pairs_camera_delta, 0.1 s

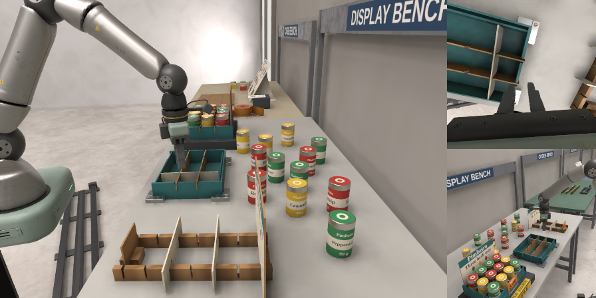R -118 36 825, 5 93 36, 28 33 -90, 22. Base. Camera 449, -5 -93 -36

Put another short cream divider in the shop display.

position x=+2 y=+20 z=-42 rotation rx=-0.6 ry=-11.6 rz=-4.6 | base forward=+0 left=+0 turn_left=+0.0
